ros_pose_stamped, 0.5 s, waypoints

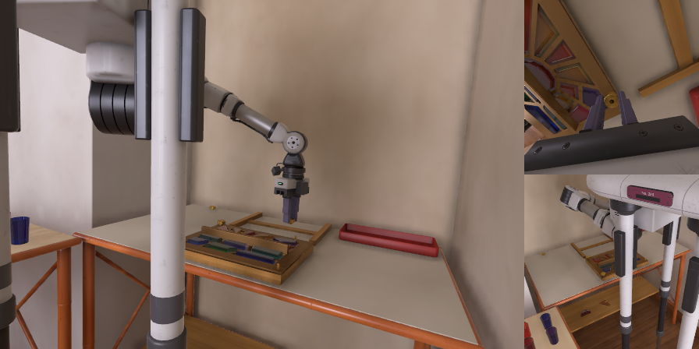R 588 -302 89, 0 0 -100, 84 -55 0, 24. Base. Camera -271 -353 297, 98 16 -10, 17 -98 6
pose: {position: {x: 0.5879, y: -0.3017, z: 0.0887}, orientation: {x: 0.879, y: 0.477, z: 0.002, w: 0.002}}
gripper: {position: 0.0239}
base: {forward: 0.0000, left: 0.0000, turn_left: 0.000}

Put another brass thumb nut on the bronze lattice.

pose: {position: {x: 0.5715, y: -0.3245, z: 0.0892}, orientation: {x: 0.871, y: 0.492, z: -0.003, w: 0.006}}
gripper: {position: 0.0000}
base: {forward: 0.0000, left: 0.0001, turn_left: 0.000}
